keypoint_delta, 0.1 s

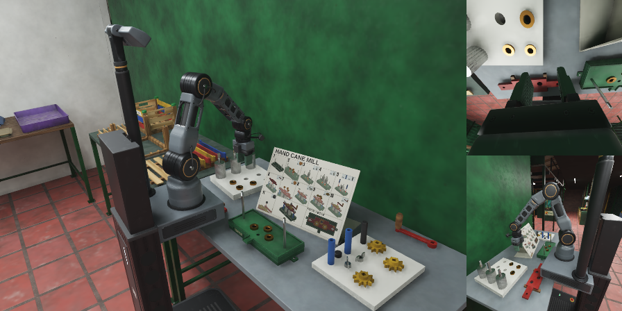R 2 723 1586, 0 100 -2, 65 -1 -76, 44. Base. Camera 918, -3 40 92, 100 7 0

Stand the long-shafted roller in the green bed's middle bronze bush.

R488492554503500503500500501 B500500500
